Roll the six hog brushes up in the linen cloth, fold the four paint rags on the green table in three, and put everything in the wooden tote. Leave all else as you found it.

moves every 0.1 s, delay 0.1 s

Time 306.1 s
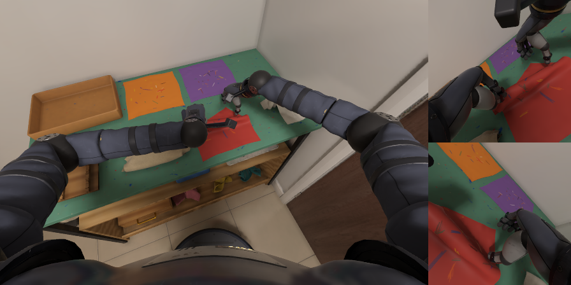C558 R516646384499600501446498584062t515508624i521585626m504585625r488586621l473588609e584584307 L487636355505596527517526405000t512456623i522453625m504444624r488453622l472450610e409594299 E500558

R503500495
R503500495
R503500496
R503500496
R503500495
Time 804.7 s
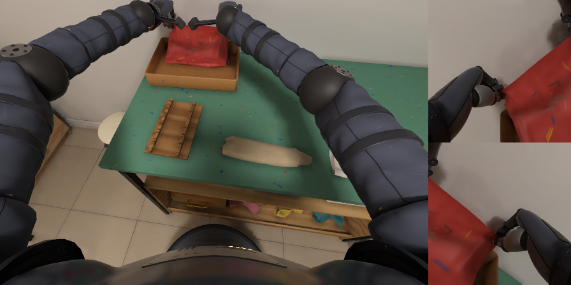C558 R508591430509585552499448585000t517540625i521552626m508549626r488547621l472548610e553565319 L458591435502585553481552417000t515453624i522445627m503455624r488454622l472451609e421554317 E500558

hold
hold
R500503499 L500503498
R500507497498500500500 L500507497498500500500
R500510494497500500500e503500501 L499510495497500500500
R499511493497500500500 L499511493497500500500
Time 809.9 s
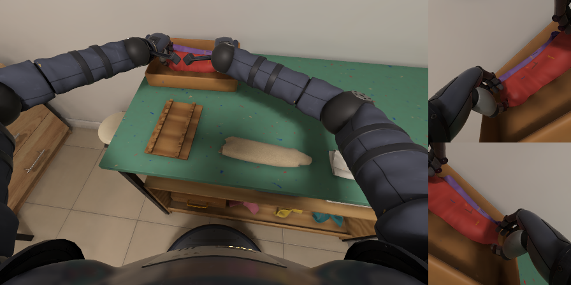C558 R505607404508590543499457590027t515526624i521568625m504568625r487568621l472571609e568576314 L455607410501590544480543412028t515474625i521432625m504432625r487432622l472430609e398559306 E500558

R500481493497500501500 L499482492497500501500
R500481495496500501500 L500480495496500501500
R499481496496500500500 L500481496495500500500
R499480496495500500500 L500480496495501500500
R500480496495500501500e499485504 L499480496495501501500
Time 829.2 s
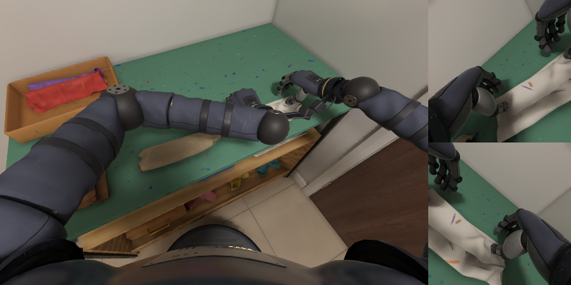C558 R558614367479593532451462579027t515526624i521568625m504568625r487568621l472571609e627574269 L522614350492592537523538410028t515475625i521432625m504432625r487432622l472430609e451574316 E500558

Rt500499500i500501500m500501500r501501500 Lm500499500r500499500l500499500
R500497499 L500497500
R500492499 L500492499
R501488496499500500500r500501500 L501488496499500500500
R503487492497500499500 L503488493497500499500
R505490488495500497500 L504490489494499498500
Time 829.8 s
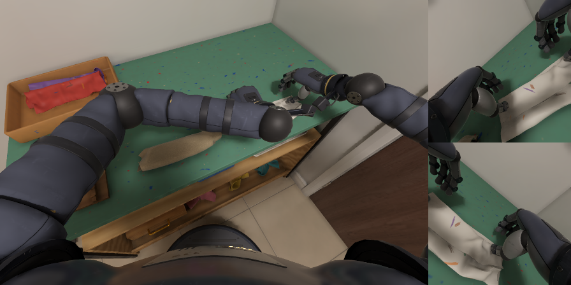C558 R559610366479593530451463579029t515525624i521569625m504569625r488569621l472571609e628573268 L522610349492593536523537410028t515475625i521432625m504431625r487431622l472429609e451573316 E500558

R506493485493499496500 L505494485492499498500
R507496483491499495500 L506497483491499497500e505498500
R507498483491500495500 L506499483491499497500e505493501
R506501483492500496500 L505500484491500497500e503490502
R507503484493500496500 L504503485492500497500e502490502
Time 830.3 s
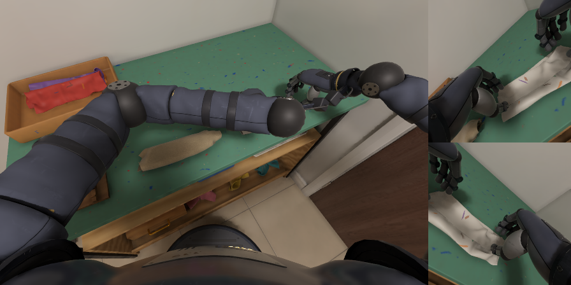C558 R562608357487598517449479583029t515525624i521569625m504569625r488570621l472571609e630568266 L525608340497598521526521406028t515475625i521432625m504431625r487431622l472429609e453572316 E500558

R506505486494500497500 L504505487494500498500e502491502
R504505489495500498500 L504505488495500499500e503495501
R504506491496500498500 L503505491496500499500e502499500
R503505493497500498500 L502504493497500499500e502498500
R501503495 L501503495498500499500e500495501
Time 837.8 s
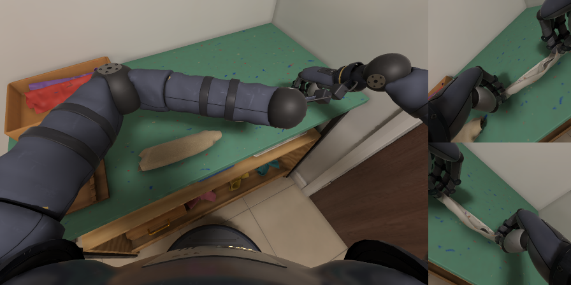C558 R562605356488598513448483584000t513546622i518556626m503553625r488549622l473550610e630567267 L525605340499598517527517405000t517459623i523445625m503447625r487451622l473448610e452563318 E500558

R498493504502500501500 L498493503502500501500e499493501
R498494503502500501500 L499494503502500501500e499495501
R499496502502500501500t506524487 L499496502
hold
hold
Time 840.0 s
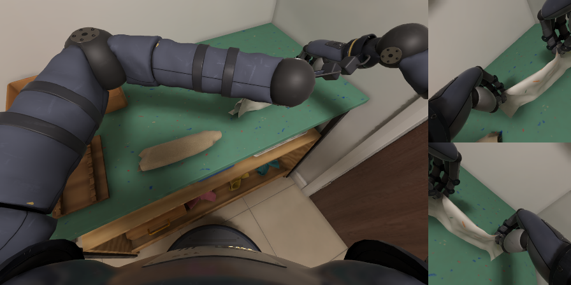C558 R559589362483596522449472582000t513546622i518556626m503553625r488548622l473550610e629565271 L522589346496596528526528408000t517459623i523445625m503447625r487451622l473448610e451549319 E500558

R500499500
L500500500
hold
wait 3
R500493500501500501500 L500493500501500501500e502486499
R500486500502500501500e501494499 L500486500502500501500e501477498
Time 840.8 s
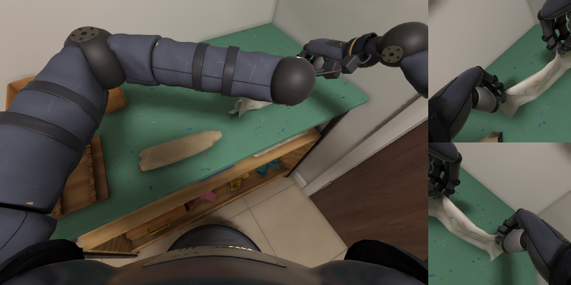C558 R559589362483596522449472582000t513546622i518556626m503553625r488548622l473550610e629565271 L522589346496596528526528408000t517459623i523445625m503447625r487451622l473448610e451548319 E500558

R499480501503499501500e501491500 L499480500503501501500e500479498
R498477502503499501500 L498477501503501501500e500481498
R497477504503500502500 L497476504503500501500e499478497
R497476506504501502500 L496476507503500501500e496474496
R494478507504501502500 L493479509504501501500e491472495
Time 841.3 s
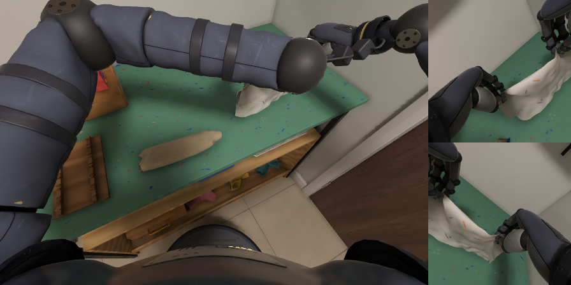C558 R558578364480594527450467580000t513546622i518556626m503553625r488548622l473550610e629562272 L521578347494594533525533409000t517459623i523445625m503447625r487451622l473448610e451537318 E500558

R489481509504502501500 L488482512504502501500e487473494
R486486510503504501500 L485485514503504501500e481481496
R485489510502504501500 L483488516502505501500e477490498
R484490509502504501500 L482490516502505501500
R484491509503505501500 L481491516502504501500
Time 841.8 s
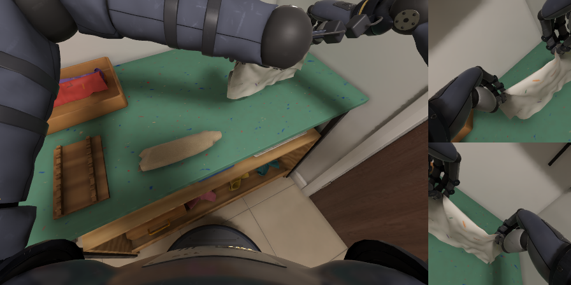C558 R553569369479592533455461580000t513546622i518556626m503553625r488548622l473550610e625562279 L515569354494592539519539410000t517459623i523445625m503447625r487451622l473448610e442525316 E500558

R483492509503505500500 L481492516502504501500
R483493510502505500500 L481493517502505500500
R483494510502506500500 L481495517502506500500
R482495509502506501500 L480495516502505501500
R482496509502505501500 L480496516502505501500
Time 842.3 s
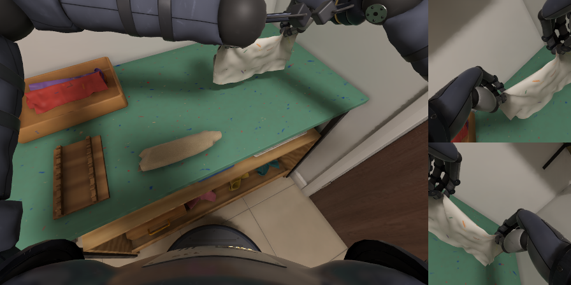C558 R544565374482590539463457583000t513546622i518556626m503553625r488548622l473550610e619563288 L504565364496590543510543410000t518459623i523445625m503447625r487451622l473448610e428525314 E500558

R483496510502505500500 L481496516502505500500
R482497510502505500500 L480497516501505500500
R481497509501505500500 L480497516501505500500
R481497509501505500500 L480497516502505500500
R481497509502505500500 L479497516502505500500
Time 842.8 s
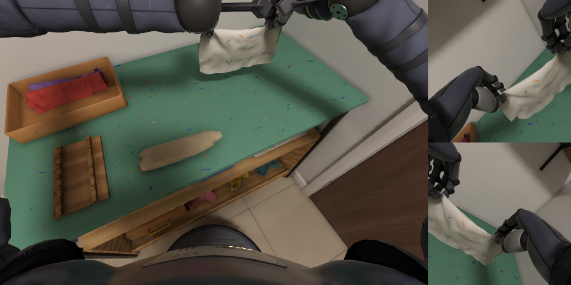C558 R535563379485589543471455584000t513546622i518556626m503553625r488548622l473550610e610564298 L495563372499589545502545411000t518459623i523445625m503447625r487451622l473448610e414527311 E500558

R480498509502505500500 L479497516502505500500
R480498509502505500500 L479497516501505500500
R480498509502505500500 L479498516501505500500
R480498508501505500500e479496514 L480498516502505500500
R479498508501505500500e480495513 L480498515502505500500
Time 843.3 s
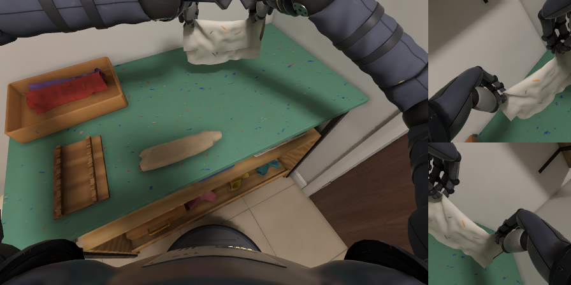C558 R523561385489588547480452585000t514546622i518557626m504553625r488548622l473550610e598564306 L482561382504588547492547412000t518459623i523445625m503447625r487451622l473448610e403530307 E500558

R479497508502505500500 L479498515501505500500
R479499508501505500500 L478499515501505500500
R479499508501505500500 L478498515501505499500e486502491
R479499507501505500500 L480499514501505499500
R481499506501504500500 L481499513501504500500
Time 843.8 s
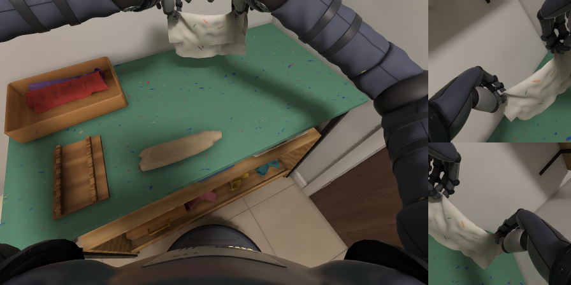C558 R512560389493587549487451586000t514546622i518557626m504553625r488548622l473550610e586562313 L472560390508587549485549414000t518459623i523445625m503447625r487451622l473448610e394533302 E500558

R484499506501504500500 L483500512501504500500
R486500505501504500500 L486500510501503500500
R488500504 L489500508500503500500
R491499503500502500500 L491499506
R495499501 L495499503
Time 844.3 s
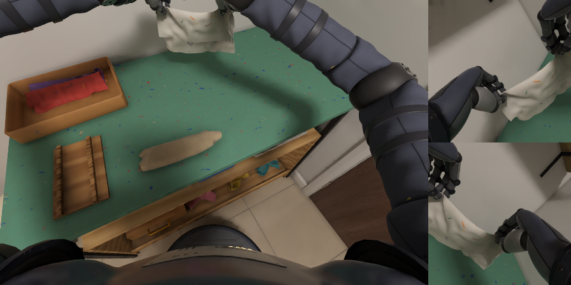C558 R503560393497586550494449586000t514546622i518557626m504553625r488548622l473550610e575561317 L463560396512586549479550416000t518459623i523445625m503447625r487451622l473448610e390534299 E500558

hold
R500500500
hold
hold
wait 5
B500500505
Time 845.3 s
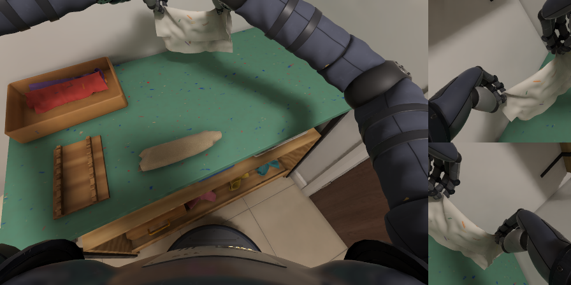C558 R501560393497586550495450586000t514546622i518557626m504553625r488548622l473550610e573561317 L461560398512586549478550417000t518459623i523445625m503447625r487451622l473448609e390534299 E500558

B500500516
B500500530
R497500499 L497500500 B500500543
B500500554
R498499500 L497499499 B500500562
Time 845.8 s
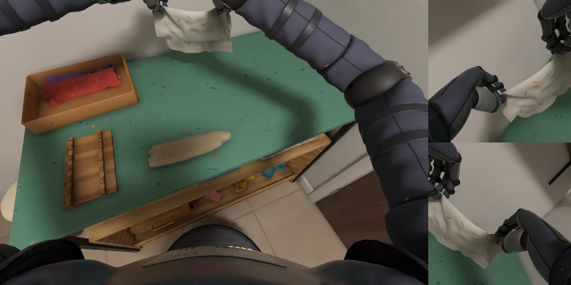C558 R501560393497586550495450586000t514546622i518557626m504553625r488548622l473550610e573561317 L461560398512586549478550416000t518459623i523445625m503447625r487451622l473448610e389534299 E500558

R499499500 B500500568
B500500572
L500500499 B500500574
B500500573
B500500569
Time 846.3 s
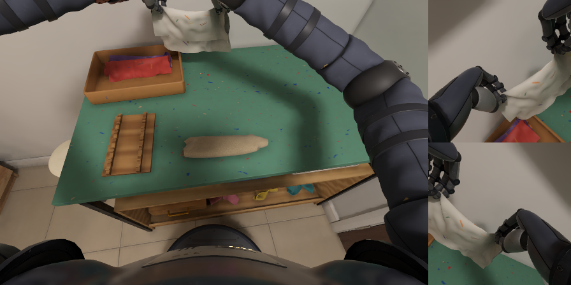C558 R501560393497586550495450586000t514546622i518557626m504553625r488548622l473550610e573561317 L460560397512586549478550417000t518459623i523445625m503447625r487451622l473448610e389534298 E500558

B500500562
B500500554
Lt502473487 B500500544
L502500500 B500500532
R502500500 B500500519
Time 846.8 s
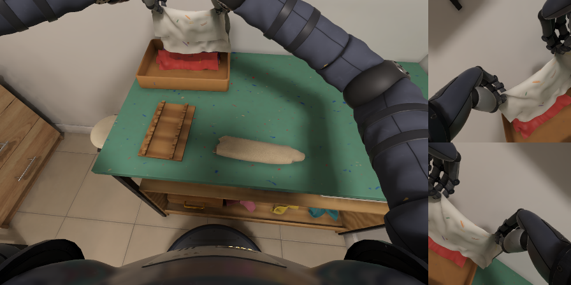C558 R501560393498586550495450586000t514546622i518557626m504553625r488548622l473550610e573561317 L460560397513586549478550417000t517459623i523445625m503447625r487451622l473448610e389534298 E500558

L503499501i497517493l500501500
R503500500 Lm502509496
hold
Lt501473486m501510496r500501500
hold
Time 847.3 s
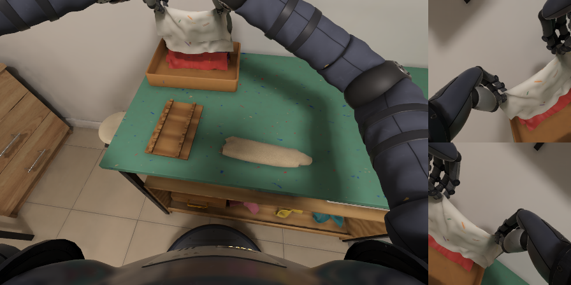C558 R501560393498586550495450586000t514546622i518557626m504553625r488548622l473550610e573561317 L461560398512586549478550417000t519459623i525445625m504446625r487451622l472449610e390534299 E500558

hold
Lt501472486l500501500
Li494517493
hold
Lm502509495
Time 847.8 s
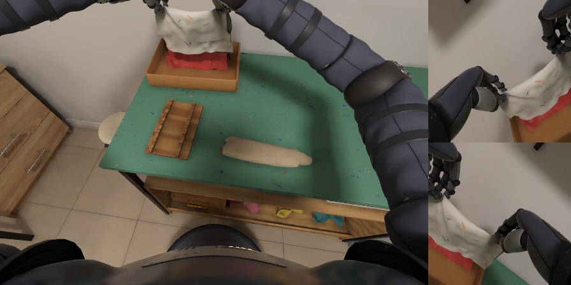C558 R501560393498586550495450586000t514546622i518557626m504553625r488548622l473550610e573561317 L461560398512586549478550417000t518458623i525445625m503448625r487452622l472450610e390534299 E500558

Li499521491m502510495r500501500
hold
hold
Li494519492l500501500
R500500501 L500500501
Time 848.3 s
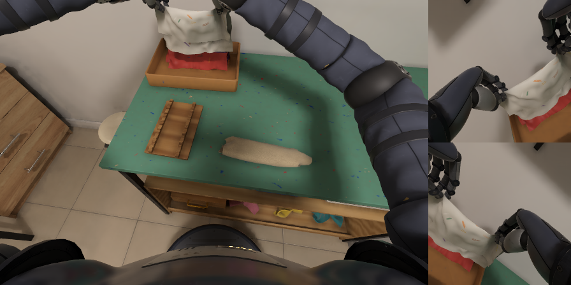C558 R501560393498586550495450586000t514546622i518557626m504553625r488548622l473550610e573561317 L461560398512586549478550417000t518456622i528446626m505449625r487453622l472450609e390534299 E500558

R500501506 L500501506t501474487i491516493
R500502512501500500500 L500502512501500500500
R500503517 L500503517
R500505520501500500500 L500504520501500500500i496519491
R500505522 L500506522502501500500
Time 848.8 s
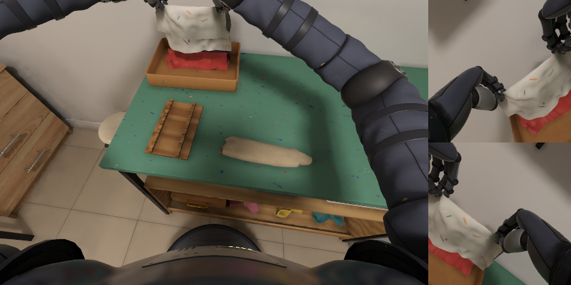C558 R501561398498586551495449586000t514546622i518557626m504553625r488548622l473550610e571561318 L461561403512586549478551417000t514454622i522444626m505449625r487453622l472451609e392535301 E500558

R499506523502500499500 L499507523
R499506524 L499507524
R500507523 L500507523502500499500e515502510
R501508522501500500500 L500508522e515503510
R500509522502500500500 L500508522
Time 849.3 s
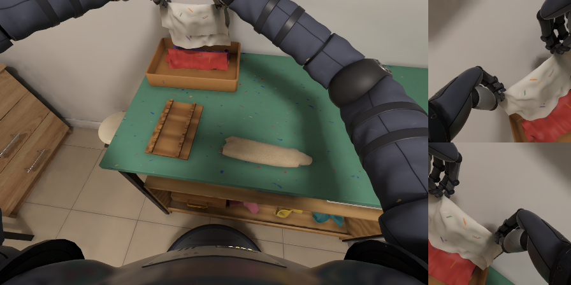C558 R501564411499585552495448585000t514546622i518557626m504553625r488548622l473550610e565561319 L461565415513585551477553418000t515454622i523444626m505448625r487453622l472451609e400537307 E500558

R500510520 L500510521501500500500
R500511518 L500510519
R500509516501500500500 L500509516501499500500
R500507513 L500507513
R501506510 L500506511501500500500
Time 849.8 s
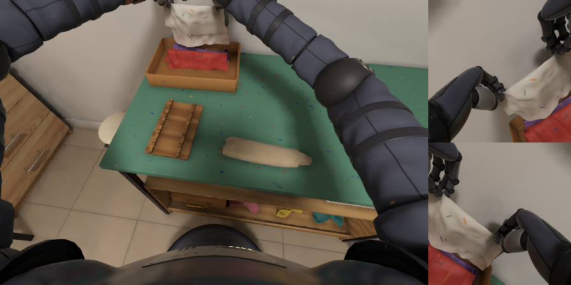C558 R501570421499584554495446584000t514546622i518557626m504553625r488548622l473550610e558561319 L460570426514584552477554419000t515454622i523444626m505448625r487453622l472451609e409541312 E500558

R500505508501500500500 L501505508
R500503505 L500503505
hold
hold
hold
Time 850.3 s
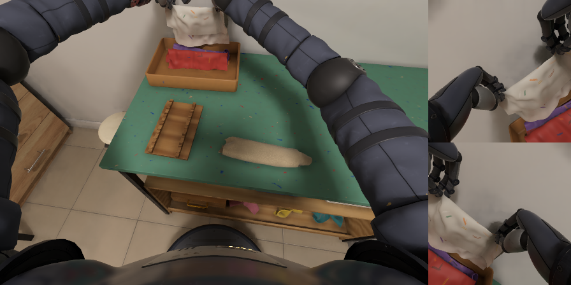C558 R501573426499584555495445584000t514546622i518557626m504553625r488548622l473550610e555561319 L461573430514584553477555419000t515454622i523444626m505448625r487453622l472451609e412543314 E500558

hold
hold
hold
hold
hold
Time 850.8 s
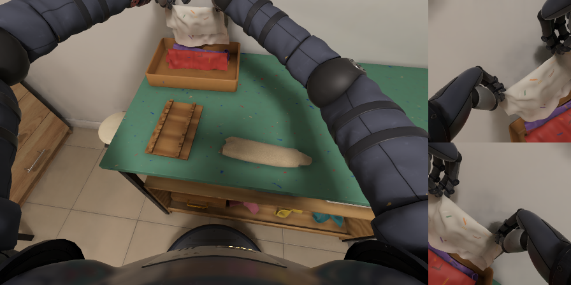C558 R501573426499584555495445584000t514546622i518557626m504553625r488548622l473550610e555561319 L461572430514584553477555419000t515454622i523444626m505448625r487453622l472451609e412543314 E500558

hold
hold
hold
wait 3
R500503499 L500503499
R500507498 L500507498
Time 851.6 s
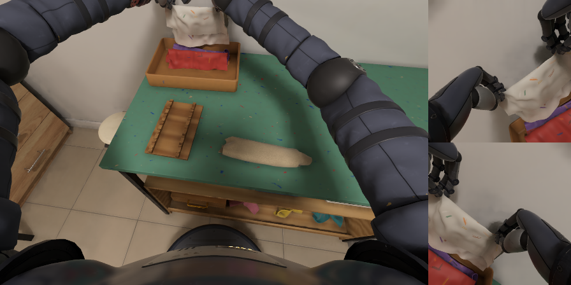C558 R501572426499584555495445584000t514546622i518557626m504553625r488548622l473550610e555561319 L460572430514584553477555419000t515454622i523444626m505448625r487453622l472451609e412543314 E500558

R500510497499500500500e503503500 L500511497499500500500
R500512496498500501500e504503500 L500512495498500500500
R499512494498500501500 L499511493498500501500
R499511491498500500500 L499510492498500500500
R499510490497499500500 L499510490497500500500
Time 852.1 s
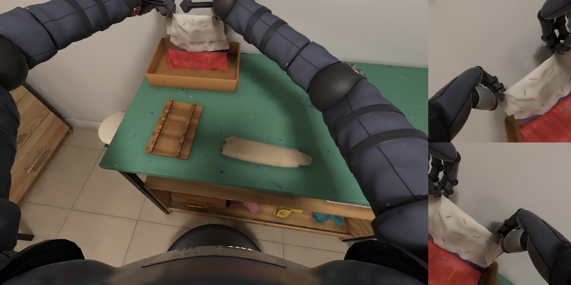C558 R500579423498585552496447585000t514546622i518557626m504553625r488548622l473550610e557563319 L460578428513585551477552418000t515454622i523444626m505448625r487453622l472451609e410545313 E500558

R499510489497499500500 L499510489497500500500
R498509489497500500500 L499509489497500501500e492499496
R499509489497500500500 L498509489497500501500e492499496
R499508489497500500500 L499508489497500500500e493499497
R499509489497500500500 L499510488497500500500
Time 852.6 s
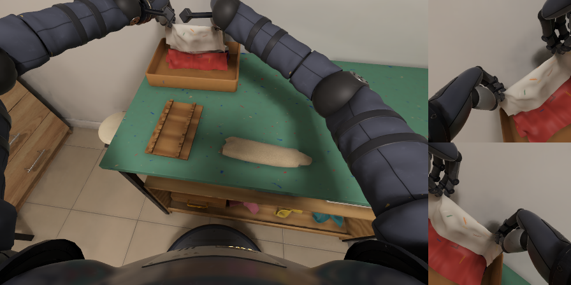C558 R500584417498588548495452588000t514546622i518557626m504553625r488548622l473550610e560567318 L459584422512588546477548415000t515454622i523444626m505448625r487453622l472451609e406546311 E500558

R498509489497500501500 L498509489498500500500
R499509489497500501500 L499509489497500500500
R499508489498500500500 L499508489
R499508490498500500500 L499507490498500500500
R498507491498500500500 L499507491498500500500
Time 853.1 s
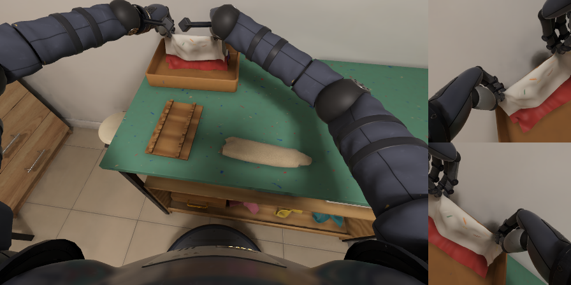C558 R499589411497590544496456590000t514546622i518557626m504553625r488548622l473550610e563571317 L459589415512590542477544413000t515454622i523444626m505448625r487453622l472451609e401547309 E500558

R499505492498500500500 L499506492498500501500
R499504494 L499504494
R500503495499500500500 L500503495499500500500
R500502497 L500502497
R500501499
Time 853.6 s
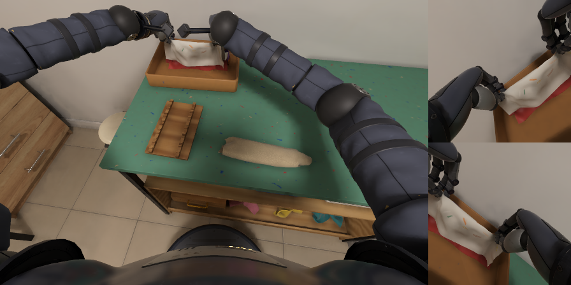C558 R499592408497591541496458591000t514546622i518557626m504553625r488548622l473550610e564573316 L458592412512591540477542412000t515454622i523444626m505448626r487453622l472451609e399548307 E500558

hold
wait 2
R500503501 L500503500
R500506502 L500507502
R500509504 L501509504
R501510506 L501509506
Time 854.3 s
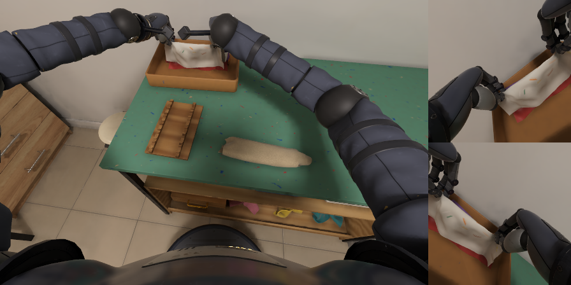C558 R499594408497591541496459591000t514546622i518557626m504553625r488548622l473550610e564574316 L458594412512591540477541412000t515454622i523444626m505448626r487453622l472451609e399549308 E500558

R502509508 L501509508
R501508509 L501508510
R501507510501500500500 L502507511501500500500
R501506511 L502506511
R502506512501500500500 L501506511501500500500
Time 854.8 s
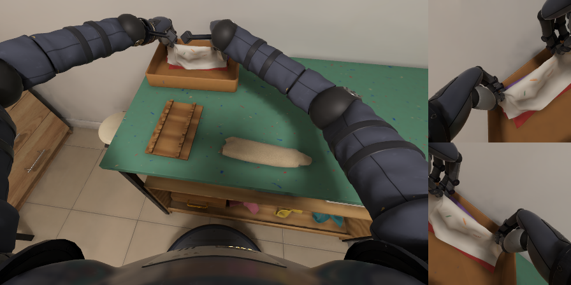C558 R499598413497591542496458591000t514546622i518557626m504553625r488548622l473550610e562575316 L459598417512591540477542412000t515454622i523444626m505448626r487453622l472451609e404552310 E500558

R502506511 L502506511501500500500e513501507
R502506511501500500500e495497501 L501507511
R502506511 L502506511501500500500
R501505511501500500500 L502507511
R500506511 L501506512501500500500
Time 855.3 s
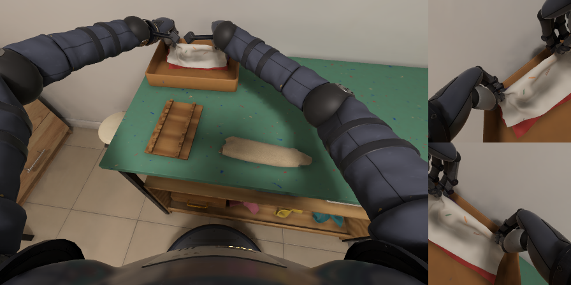C558 R500602420497590543496457590000t514546622i518557626m504553625r488548622l473550610e558573317 L460602424512590541476543413000t515454622i523444626m505448626r487453622l472451609e410553313 E500558

R502506511 L501505511
R502505511501500500500 L501505510
R501504509 L501504510
R501503507 L501503509501500500500
R501502506 L501503507
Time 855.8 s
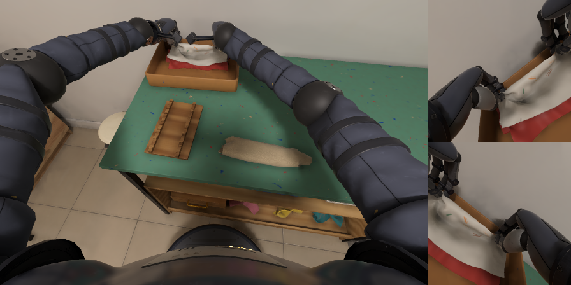C558 R501605425497590544496456590000t514546622i518557626m504553625r488548622l473550610e552572317 L460605430512590542476544413000t515454622i523444626m505448626r487453622l472451609e419555316 E500558

R501502505501500500500 L501502505
hold
L500500501
R500500500
hold
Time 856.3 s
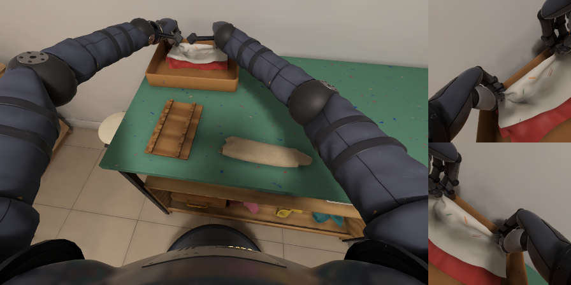C558 R501606427497590544496455589000t514546622i518557626m504553625r488548622l473550610e549572317 L461606432512590542476544413000t515454622i523444626m505448626r487453622l472451609e422557317 E500558

hold
R500498500t505524487i502479491 L500499500t504476487
Rt504514492i502486494m501497497r499505501l499505500 L500498500t503486492i497513494m500503497r500495500l499495500
R500498500t502495499i502500498m500507499r500510501l497512501 Lt501505499i498499498m499492499r500488501l499488501
R500498500t500482502i502510499m500511499r499522502l499517501 L500498500t500518502i498490499m499486500r500485500l499482500
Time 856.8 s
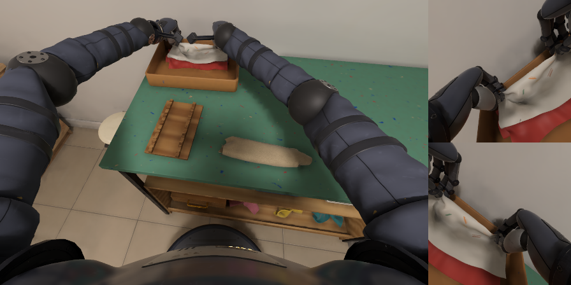C558 R501605427497590544496455589000t515545622i520557626m504554625r487550622l472552610e549571317 L461605432512590543476544413000t515454622i523443626m504448625r487451622l472449609e422557317 E500558

R500498500t500479503i501511500m500514501r500515499l500515500 L500498500t500521503i499488499m500485500r500482501l500486500
R500498500t500482503i501511500r500510499l502509499 L500497500t500519503m500488501r500489499l501493499
Rt500493501i500504500l501504499 Lt500508501i500496500m500496500l501494499
R500498499m500501500l501502499 L500498499t500501500
R500497499 L500497499r500499500
